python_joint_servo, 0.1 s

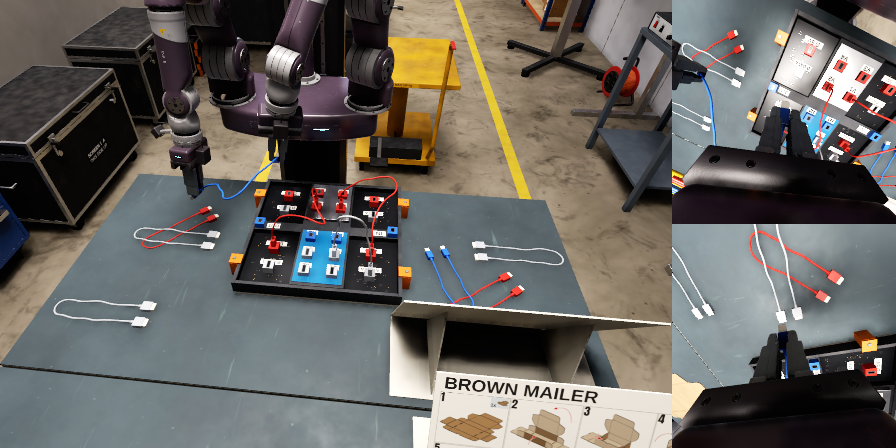R joints 7 20 11 139 -98 1 9, 339 -227 176, 16 -4 -99, -98 14 -17, 14. L joints -32 5 20 115 18 39 31, 310 -16 273, -7 -18 -98, -23 96 -16, 14. Torso joints 768. Base. Camera 1129 198 837, -72 -7 -69, -9 100 0
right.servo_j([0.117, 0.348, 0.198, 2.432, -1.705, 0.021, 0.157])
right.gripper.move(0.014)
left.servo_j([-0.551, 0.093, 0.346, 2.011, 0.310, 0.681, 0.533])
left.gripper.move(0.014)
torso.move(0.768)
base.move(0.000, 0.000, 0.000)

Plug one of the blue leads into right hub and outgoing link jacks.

right.servo_j([0.124, 0.360, 0.159, 2.453, -1.697, -0.022, 0.159])
right.gripper.move(0.001)
left.servo_j([-0.526, 0.070, 0.349, 2.031, 0.252, 0.649, 0.521])
left.gripper.move(0.000)
